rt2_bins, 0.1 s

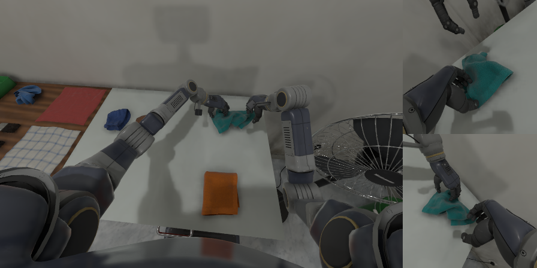R 541 -178 927, -1 0 -100, 97 26 0, 40, tips 15 19 124, 21 74 125, 4 75 125, -13 75 122, -27 77 109. L 624 -41 822, 10 -17 -98, -19 96 -18, 46, tips 15 -17 125, 21 -78 125, 4 -77 125, -13 -78 122, -27 -80 109. Base. Head 5 57. Camera 103 5 1432, 54 5 -84, 9 -100 0

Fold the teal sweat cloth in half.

0 128 128 128 128 128 128 149 128 128 128 128 128 128 128 128 128 128 128 128 128 128 128 127 131 128 130 129 130 128 128 128 128 128 128 128 128 128 128 128 128 128 128 128 128 128 128 128 128 128
